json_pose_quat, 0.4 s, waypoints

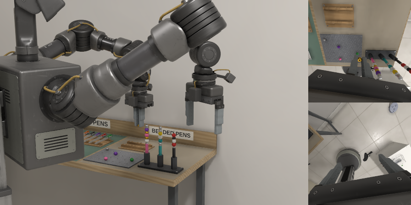R 428 -346 278, 0 0 -100, 0 -100 0, 110. L 559 176 153, 0 0 -100, 24 -97 0, 12. Camera -478 -1349 640, 58 79 -21, 81 -59 -1
{"right": {"position": [0.428, -0.346, 0.278], "rotation": [0.001, 1.000, 0.000, 0.000], "gripper": 0.110}, "left": {"position": [0.559, 0.176, 0.153], "rotation": [0.002, -0.993, -0.119, 0.002], "gripper": 0.012}}

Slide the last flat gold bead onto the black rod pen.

{"right": {"rotation": [0.000, 1.000, 0.000, 0.000]}, "left": {"position": [0.588, 0.053, 0.186], "rotation": [0.002, -0.993, -0.119, 0.000], "gripper": 0.010}}
